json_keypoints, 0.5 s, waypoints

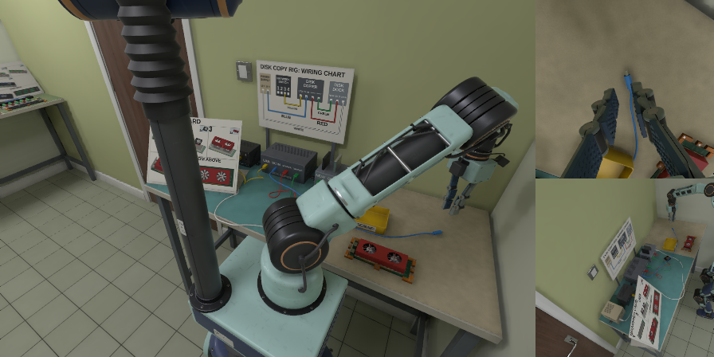R 563 -295 965, -1 0 -100, -71 -70 0, 20. Base. Camera -300 -156 1527, 70 45 -56, 53 -85 -2
{"arm": {"points": [564.1, -294.5, 1085.0, 577.7, -280.3, 964.9, 549.1, -308.7, 965.1]}, "base": [0.0, 0.0, 0.000]}

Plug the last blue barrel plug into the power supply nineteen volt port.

{"arm": {"points": [562.8, -298.2, 1054.9, 577.3, -284.8, 934.8, 548.6, -313.0, 934.9]}}
